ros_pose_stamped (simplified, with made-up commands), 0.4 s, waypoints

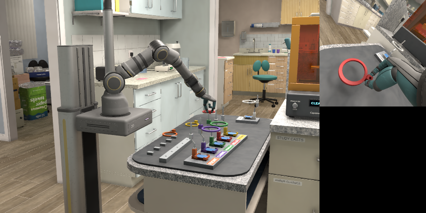R 409 455 60, -5 15 -99, 93 36 1, 3, tips 13 28 104, 13 49 105, 5 37 56. Base. Camera 957 -1467 481, -40 90 -19, 91 41 -1
pose: {position: {x: 0.4088, y: 0.4549, z: 0.0597}, orientation: {x: -0.564, y: -0.822, z: -0.051, w: 0.063}}
gripper: {position: 0.0027}
thumb: {thumb_x: 0.0126, thumb_y: 0.0276, thumb_z: 0.1043}
index: {index_x: 0.0132, index_y: 0.0489, index_z: 0.1053}
middle: {middle_x: 0.0054, middle_y: 0.0371, middle_z: 0.0557}
base: {forward: 0.0000, left: 0.0000, turn_left: 0.000}

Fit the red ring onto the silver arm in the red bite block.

pose: {position: {x: 0.4357, y: 0.3815, z: 0.1069}, orientation: {x: -0.701, y: -0.709, z: -0.063, w: 0.044}}
gripper: {position: 0.0000}
thumb: {thumb_x: 0.0138, thumb_y: 0.0401, thumb_z: 0.1003}
index: {index_x: 0.0152, index_y: 0.0360, index_z: 0.1003}
middle: {middle_x: 0.0054, middle_y: 0.0376, middle_z: 0.0534}
base: {forward: 0.0007, left: -0.0007, turn_left: 0.000}
